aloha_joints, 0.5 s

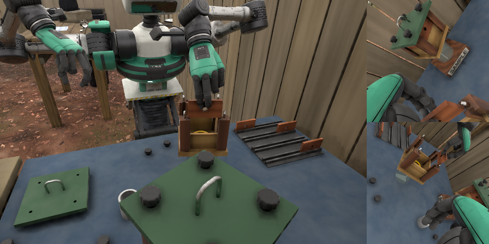R joints 132 89 -89 121 115 -80 -22, 405 -281 294, 13 -7 -99, 54 84 1, 44, tips 15 17 125, 23 76 126, 7 76 125, -10 40 66, -22 39 60. L joints 126 25 -97 89 79 -78 48, 588 33 269, 4 19 -98, -97 25 1, 3, tips 15 -36 124, 24 -54 126, 7 -55 125, -11 -43 56, -22 -42 51. Torso joints 197. Base. Camera 1057 -170 513, -82 26 -51, 30 95 0
[2.205, 0.433, -1.699, 1.557, 1.374, -1.354, 0.837, 0.04, 0.015, -0.036, 0.124, 0.024, -0.054, 0.126, 0.007, -0.055, 0.125, -0.011, -0.043, 0.056, -0.022, -0.042, 0.051, 2.309, 1.559, -1.552, 2.118, 2.010, -1.389, -0.392, 0.46, 0.015, 0.017, 0.125, 0.023, 0.076, 0.126, 0.007, 0.076, 0.125, -0.010, 0.040, 0.066, -0.022, 0.039, 0.060, 0.197, 0.000, 0.000, 0.000]

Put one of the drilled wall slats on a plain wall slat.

[2.193, 0.436, -1.705, 1.569, 1.360, -1.345, 0.849, 0.00, 0.017, -0.048, 0.121, 0.022, -0.047, 0.123, 0.006, -0.050, 0.123, -0.010, -0.043, 0.056, -0.022, -0.042, 0.052, 2.309, 1.559, -1.552, 2.119, 2.011, -1.390, -0.392, 0.46, 0.015, 0.017, 0.125, 0.023, 0.076, 0.126, 0.007, 0.076, 0.125, -0.010, 0.040, 0.066, -0.021, 0.039, 0.059, 0.197, 0.000, 0.000, 0.000]
